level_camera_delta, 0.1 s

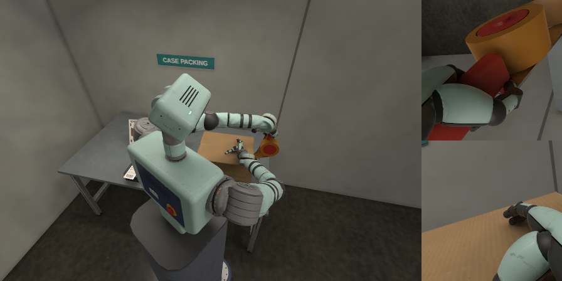R 124 836 940, -71 44 55, 59 -5 81, 81, tips 12 -32 89, 18 110 89, 4 111 91. L 345 700 936, 3 41 91, -72 -62 30, 0, tips 47 -44 86, 18 -37 74, 5 -29 67. Base. Camera 1157, 0 64 77, 100 0 0

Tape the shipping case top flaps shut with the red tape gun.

R500502500500500500500t493500498i500500501m496499500 L497499501500501504500t474475475i498500469m501491474 B500500500
